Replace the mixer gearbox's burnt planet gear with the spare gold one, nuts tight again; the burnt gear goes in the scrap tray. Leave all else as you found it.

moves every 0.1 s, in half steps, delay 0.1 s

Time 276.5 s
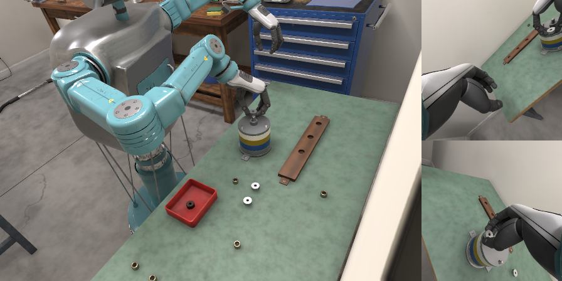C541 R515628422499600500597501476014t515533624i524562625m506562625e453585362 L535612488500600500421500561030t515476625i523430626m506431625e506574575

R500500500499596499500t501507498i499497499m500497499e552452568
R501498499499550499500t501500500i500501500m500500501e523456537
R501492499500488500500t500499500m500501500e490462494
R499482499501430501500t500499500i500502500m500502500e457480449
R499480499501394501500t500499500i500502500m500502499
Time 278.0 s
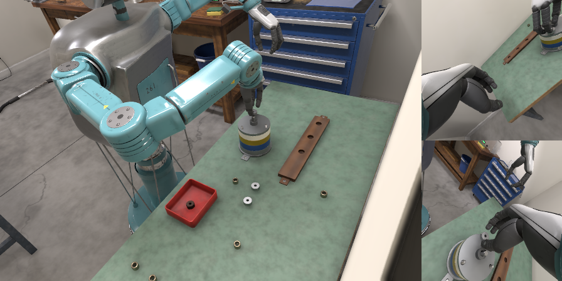C541 R515624421500600500531500595026t515526625i524567625m507567625e450587359 L535612487500600500421500561030t515476625i523430626m506431625e506574575

R501520501501400499500t500506500i499496500m500495500
R501520501501442499500i499495500
R500512500499480499500t500506500i500495500m500495500
R499506499t500500499m500495500
Rt500503499i500499500m500499500
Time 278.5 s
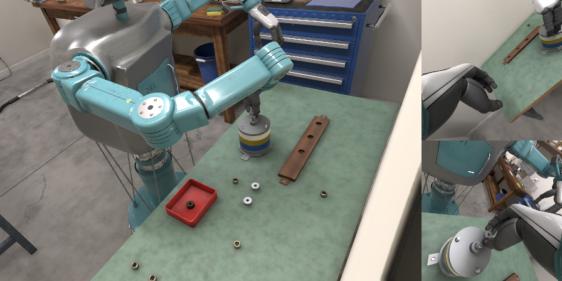C541 R515628421500600501475499597017t515531625i524563626m507563626e461591371 L535612487500600500421500561030t515476625i523430626m506431625e506574575

Rt501508498i499497499m500497498
Rt501514496i499495498m500495497
R499502499500504500500t501514496i499494498
R500502500500540500500m499494498
R500502500500584500500e445498438
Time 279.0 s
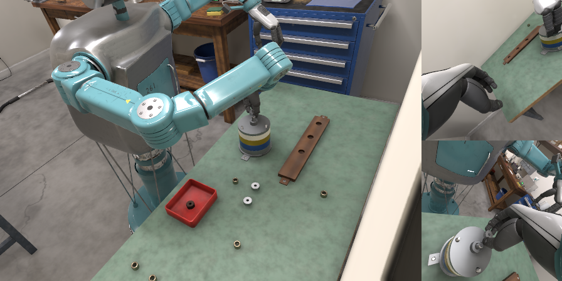C541 R515628421500600500479500598015t515532624i524562625m507562625e461591371 L535612488500600500421500561030t515476625i523430626m506431625e506574575

R499502499500606500500t502513496
R499502499500608500500
R500502500501604499500
R500500500501600499500
R499502501503598500500
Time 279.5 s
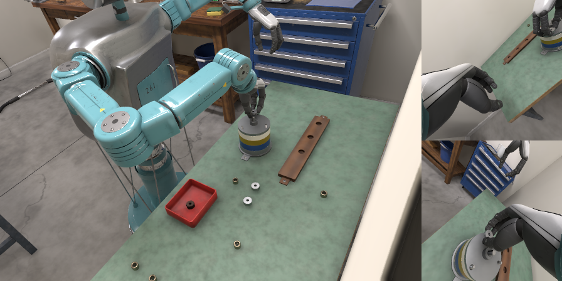C541 R515628421500600499565501576014t515533624i524562625m506562625e447588357 L535612488500600500421500561030t515476625i523430626m506431625e506574575

R499502501503598500500
R501502501500598500500
R501502501500604500500
R501502501500614500500
R501502501500620500500
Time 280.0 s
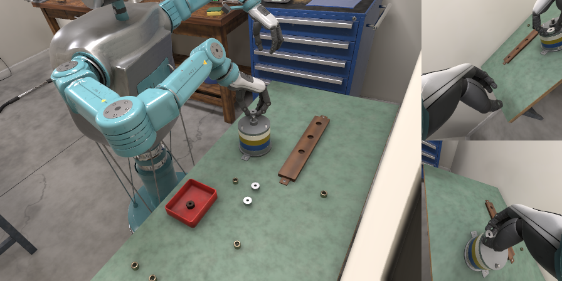C541 R515628422500600500600500495014t515533624i524562625m506562625e450583359 L535612488500600500421500561030t515476625i523430626m506431625e506574575

R501502501500620500500t502511497e573478584
R501500501499590499500t501506499i499497499m500497499e552460571
R500498500497544500500t500501500i500501500m500501500
R501492499499482501500t501500500e490468494
R500484497500426503500t501499500i500502500m500502500
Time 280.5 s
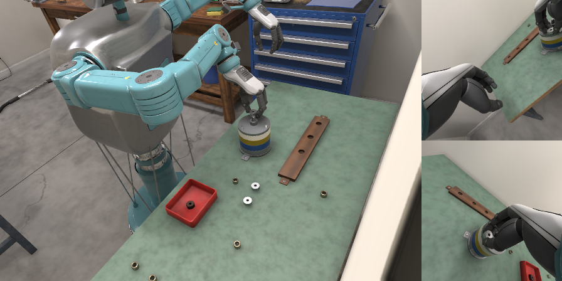C541 R515628422501600500572499431017t514531625i524563625m506563625e463578374 L535612488500600500421500561030t515476625i523430626m506431625e506574575

R499480499501392501500t501499499i500503500m500502500
R499484499500380500500t500498499i500504500m500504500
R499490499500384500500t500497500
R501494499500392500500t500497500
R501498499503398500500
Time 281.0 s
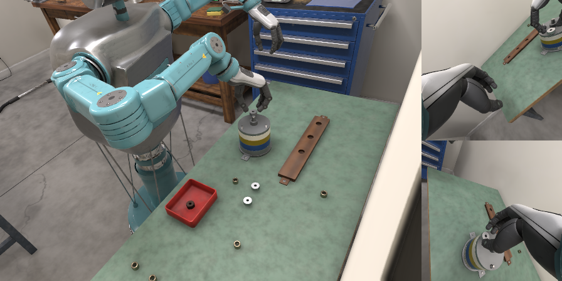C541 R515624421500600499598501518024t515528624i524567625m506567625e449577359 L535612487500600500421500561030t515476625i523430626m506431625e506575575

R501500499503402500500
R501500499501404499500m501500500
R503500500500398500500e530548521
R503500500500390500500
R500508500500384500500
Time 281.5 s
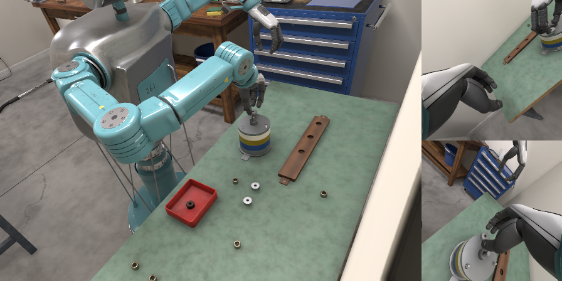C541 R515624421499600500546500589025t515527624i524567625m507567625e448586357 L535612488500600500420500561030t515476625i523430626m506431625e506575575

R500516500501382499500t500499501m500499500
R499520501500410500500t500503501i500496500m500495500
R500518503500456500500t500504500
R500512500t500506500i500495500m500495500
Rt500505500i500495500m500495500
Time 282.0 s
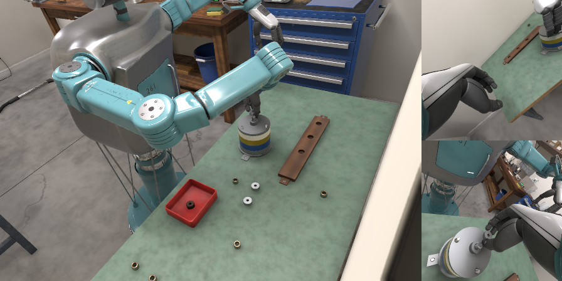C541 R515628422500600501475499597019t515529625i524564625m507563625e461592371 L535612488500600500421500561030t515476625i523430626m506431625e506575575

Rt500499500i500495500m500499500
Rt500503499i499499500m500498499
Rt501509497i499498499m499496498
R500502497499512499500t501514496i499496498m499494497
R500502497499554499500t501510497i499496498m500495498
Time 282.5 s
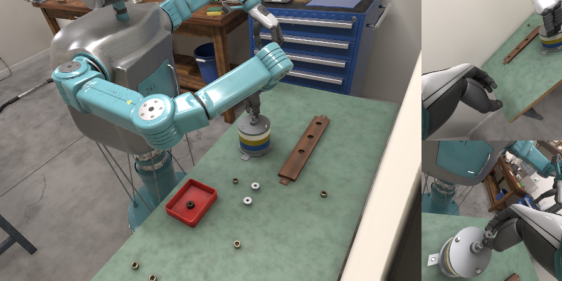C541 R515628421500600501476499597016t515531624i524562626m506562625e461592371 L535612488500600500421500561030t515476625i523430626m506431625e506575575

R500500500500594500500t501509498m500495498
R499500499500610500500t501510498i499495499m500494498e434490433
R499500499500610500500t501512497
R500500500501606499500i499493498m500493497
R500502500501600499500
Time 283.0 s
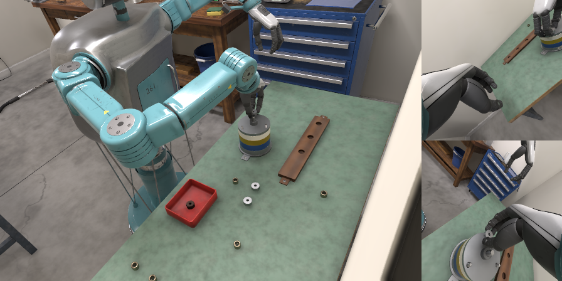C541 R515628421500600499556501583015t515532624i524562626m507562625e449590358 L535612488500600500421500561030t515476625i523430626m506431625e506575575

R500502500501598499500e491488495
R500500500501600499500
R499500501503604500500
R500500500501612501500
R501500501500618500500
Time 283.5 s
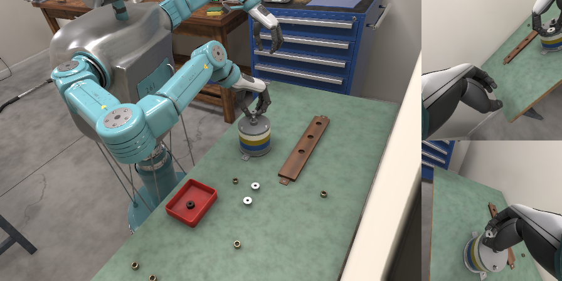C541 R515628422500600500600500505015t515532624i524562625m507562625e448587358 L535612488500600500421500561030t515476625i523430626m506431625e506574575

R501500501499620499500e574482576
R501500501499608499500t501509498i499496499m499495499e563456577
R500498500500566500500t500503500i500499500m500499500e534450549
R500494500500514500500t501500500i500501500m500501500e503458511
R500488497500452500500t501499500i500502500m500501500e470468465
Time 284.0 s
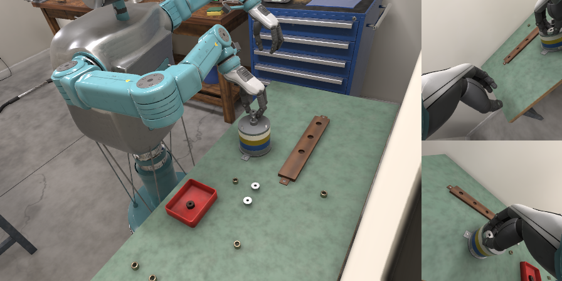C541 R515628422500600500572500430016t514531625i524562625m507563626e463579374 L535612488500600500421500561030t515476625i523430626m506431625e506574575

R499480499500406500500t501499499i500502499m500502499e444494431
R499482499500384500500t500498499i500503500m500503499e430512422
R499488499500380500500t500496500i500504501m500504500
R500492500500388500500i500503500
R501496499503396500500t500498500
